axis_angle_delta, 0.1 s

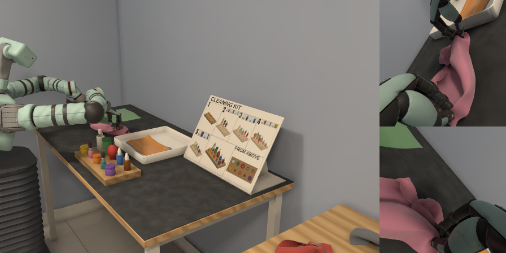R 601 -115 854, -1 0 -100, 100 5 -1, 0, tips 13 36 103, 17 47 105, 3 45 104. L 545 49 854, 0 0 -100, -88 48 0, 0, tips 14 -36 103, 18 -47 105, 3 -44 104. Base. Camera -134 -1801 1461, 55 77 -32, 82 -58 0

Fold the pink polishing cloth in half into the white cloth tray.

right position: -0.2 -0.1 0.6; thumb: 0.1 0.8 -0.3; index: 0.0 -0.6 -0.3; middle: 0.1 -0.3 -0.1
left position: 0.1 0.2 0.7; rotation: -0.14 -0.25 0.96 1.6; thumb: 0.1 -0.8 -0.3; index: -0.1 0.8 -0.3; middle: 0.0 0.0 0.0
base: 0.0 0.0 0.0
